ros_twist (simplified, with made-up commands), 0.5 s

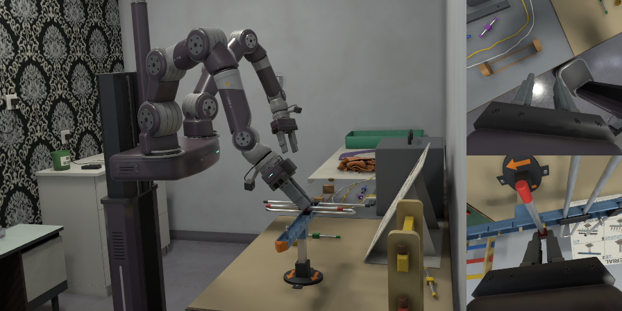R 495 -331 187, 66 -7 -75, 9 100 -1, 15. L 341 422 211, 25 -34 -91, -67 -73 9, 40. Base. Camera 685 -1685 535, -26 95 -16, 97 25 -6

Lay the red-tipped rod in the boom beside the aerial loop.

right_twist: {linear: {x: 0.001, y: -0.001, z: -0.036}, angular: {x: 0.00, y: -0.01, z: 0.01}}
right_gripper: {position: 0.000}
left_twist: {linear: {x: 0.000, y: 0.000, z: 0.000}, angular: {x: 0.00, y: 0.00, z: 0.00}}
left_gripper: {position: 0.040}
cmd_vel: {linear: {x: 0.000, y: 0.000}, angular: {z: 0.000}}
